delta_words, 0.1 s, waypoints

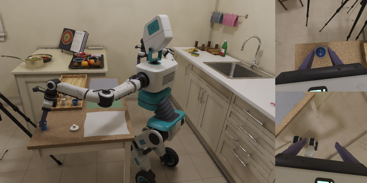R 80 604 1772, 0 100 0, 63 0 77, 128. L -543 689 951, -36 93 -10, -26 0 97, 59. Base. Camera 744, 2 44 90, 100 -4 0

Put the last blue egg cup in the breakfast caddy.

R right 0 L down 12 tipaway 0 B500500500
